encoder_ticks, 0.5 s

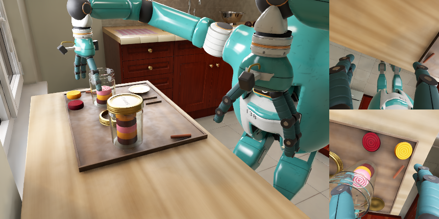R joints 113 103 -81 89 105 -92 107, 485 -495 80, 0 0 -100, -9 -100 0, 126, tips 0 -78 145, 12 74 147, -12 74 146. L joints 127 59 -70 105 -71 98 -13, 462 92 130, 0 0 -100, 0 -100 0, 126, tips 0 75 145, 12 -74 147, -12 -74 147. Torso joints 370. Base. Camera 857 243 363, -64 -63 -45, -71 71 2
3336,3216,1128,3061,3238,996,3270,126,0,-78,145,12,74,147,-12,74,146,3492,2719,1248,3241,1242,3167,1896,126,0,75,145,12,-74,147,-12,-74,147,370,0,0,2048

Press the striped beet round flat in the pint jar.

3350,3219,1143,3058,3236,967,3271,126,0,-75,146,12,74,147,-12,74,146,3492,2719,1248,3242,1242,3167,1896,126,0,75,145,12,-74,147,-12,-74,147,370,0,0,2048
